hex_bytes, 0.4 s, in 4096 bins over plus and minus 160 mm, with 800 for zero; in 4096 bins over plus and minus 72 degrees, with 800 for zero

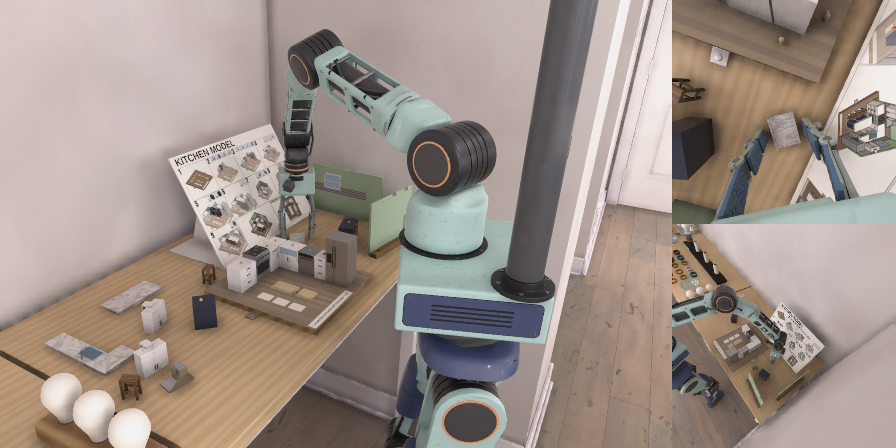R -99 637 1351, 0 100 1, -100 0 -8, 62. Base. Camera 662, 1 41 91, 100 -1 0

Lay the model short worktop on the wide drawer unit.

801801804800800800BDE800800800
